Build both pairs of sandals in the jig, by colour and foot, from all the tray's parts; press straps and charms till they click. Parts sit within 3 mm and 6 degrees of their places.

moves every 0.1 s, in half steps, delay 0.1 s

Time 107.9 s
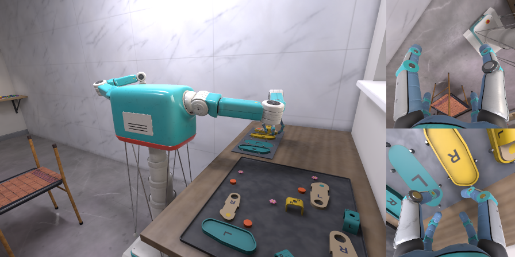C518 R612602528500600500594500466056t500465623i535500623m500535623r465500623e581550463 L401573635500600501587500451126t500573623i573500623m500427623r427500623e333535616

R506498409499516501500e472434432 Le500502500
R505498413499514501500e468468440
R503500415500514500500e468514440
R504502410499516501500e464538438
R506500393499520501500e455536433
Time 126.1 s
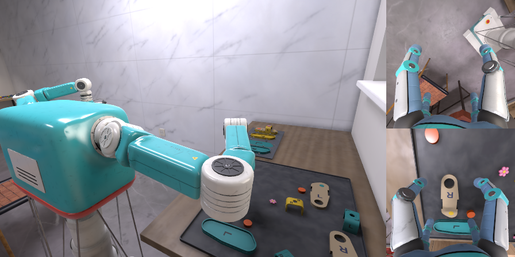C518 R528602399500600501533501405112t500438623i562500623m500563623r438500623e509553329 L347573531500600501586500449126t500573623i573500623m500427623r427500623e279536512

R486512474499502501500
R495506490
hold
hold
R500498500
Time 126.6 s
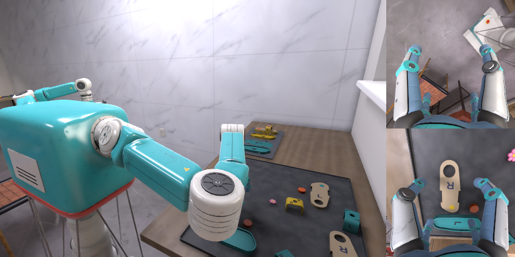C518 R526603395500600500532500405112t500438623i562500623m500563623r438500623e506555326 L347573531500600501586500449126t500573623i573500623m500427623r427500623e279536512

hold
hold
hold
R496518496t500505500i495500500m500494500r505500500
R493540493500502500500t500512500i488500500m500487500r512500500
R494550495i488500500m500487500r512500500
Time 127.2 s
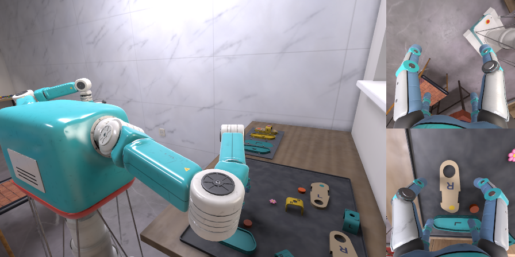C518 R526605395500600500532500405110t500438623i561500623m500562623r439500623e506555326 L347573531500600501586500449126t500573623i573500623m500427623r427500623e279536512

R497546497t500508500i488500500m500487500r512500500
R499534499t500505500i488500500m500487500r512500500
R499518499t500504500i488500500m500487500r512500500
R499508499t500505500i488500500m500488500r512500500
Rt500507500i493500500m500501500r499500500
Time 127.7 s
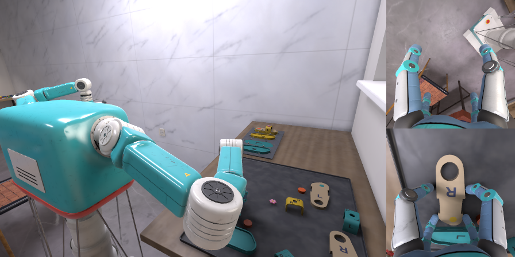C518 R525616395500600500531500405077t500452623i542500623m500543623r456500623e505559325 L347573531500600501586500449126t500573623i573500623m500427623r427500623e279536512

Rt500509500i501500500
Rt500505500i499500500m500499500r501500500
Rt500502500i492500499m500490499r510500499
Rt500505499i484500497m500483498r516500498
Rt500509498i481501495m500480496r519501496
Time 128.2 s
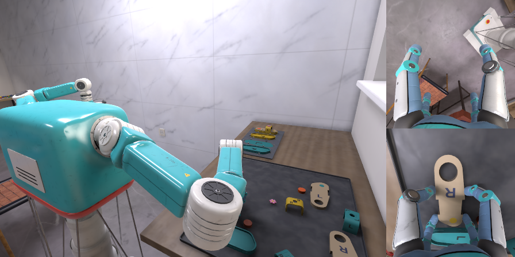C518 R525616395500600500531500405072t500457623i540500623m500542623r456500623e505559325 L347573531500600501586500449126t500573623i573500623m500427623r427500623e279536512

Ri482501496r518501497
Ri483501496m500483497r518501497
Ri483501496r517501497
Ri483501496r517501497
Ri483501496r517501497
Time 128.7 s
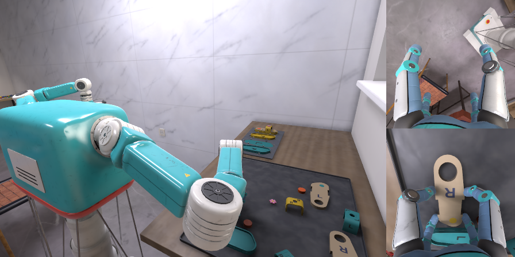C518 R525616395500600500531500405070t500457623i538500623m500541623r457500623e505559325 L347573531500600501586500449126t500573623i573500623m500427623r427500623e279536512

Ri483501496r517501497
Ri483501496r517501497
R500494500i483501496r517501497
R500482500i484502496r517502497
R500466500i484502496r517502497
